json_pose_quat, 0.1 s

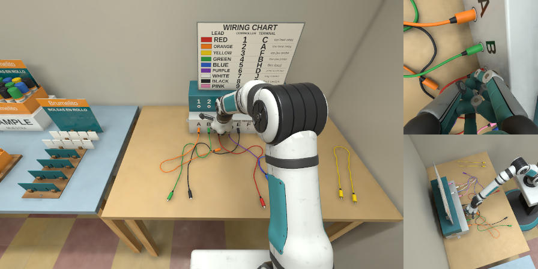R 704 95 888, 34 1 -94, 31 -95 11, 13, tips 0 24 105, 12 -4 147, 4 7 145, 5 -9 126, 23 9 80. Base. Head 0 45. Camera 24 187 1557, 71 0 -71, 0 -100 0
{"arm": {"position": [0.704, 0.095, 0.888], "rotation": [0.026, 0.971, 0.163, 0.172], "gripper": 0.013, "thumb": [0.000, 0.024, 0.105], "index": [0.012, -0.004, 0.147], "middle": [0.004, 0.007, 0.145], "ring": [0.005, -0.009, 0.126], "little": [0.023, 0.009, 0.080]}, "base": [0.000, 0.000, 0.000], "head": [0.001, 0.785]}

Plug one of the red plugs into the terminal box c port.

{"arm": {"position": [0.700, 0.096, 0.891], "rotation": [0.026, 0.974, 0.153, 0.164], "gripper": 0.021, "thumb": [0.000, 0.027, 0.098], "index": [0.011, -0.003, 0.146], "middle": [0.005, 0.007, 0.145], "ring": [0.011, -0.016, 0.114], "little": [0.020, 0.007, 0.092]}}
